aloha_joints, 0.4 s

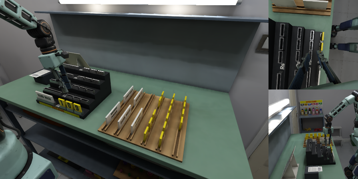R joints -70 25 -49 113 12 52 86, 416 166 138, 4 -16 -99, -94 -34 2, 30. Torso joints 372. Base. Camera -7 -391 505, 78 32 -53, 39 -92 1
[-1.216, 0.437, -0.856, 1.976, 0.210, 0.906, 1.500, 0.22, 0.372, 0.000, 0.000, 0.000]

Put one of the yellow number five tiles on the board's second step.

[-0.987, 0.350, -0.834, 2.053, 0.138, 0.808, 1.086, 0.22, 0.372, 0.000, 0.000, 0.000]
